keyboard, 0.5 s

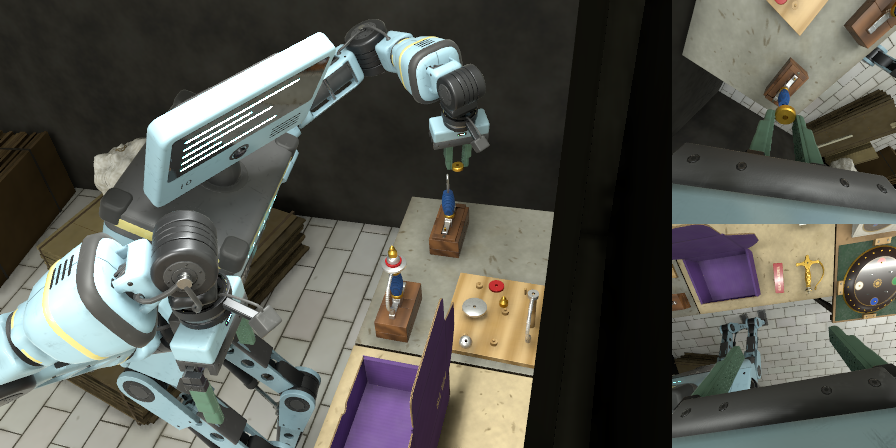R -226 698 541, 0 100 0, -23 0 -97, 110. L 136 910 1210, -3 98 21, -99 0 -13, 24. Base. Camera 1187, -9 65 75, 99 13 0

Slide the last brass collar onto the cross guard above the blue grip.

L> a10 f45 w41 q8 x8
